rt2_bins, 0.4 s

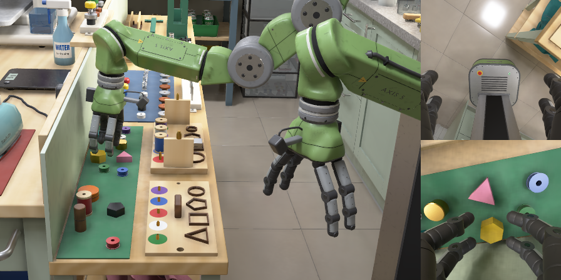R 443 -567 45, 8 -7 -100, 65 76 0, 39, tips 18 -28 146, 18 28 147, -18 28 146, -18 -28 147. L 387 38 162, 0 0 -100, 0 -100 0, 126, tips 18 74 147, 18 -74 147, -18 -74 147, -18 74 147. Base. Camera 1023 626 636, -55 -74 -40, -81 58 4

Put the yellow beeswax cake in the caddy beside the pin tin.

0 129 128 125 129 128 129 173 128 127 128 128 129 128 128 129 128 128 128 128 128 128 128 128 128 128 0 128 128 128 128 128 128 128 128 128 128 128 128 128 128 128
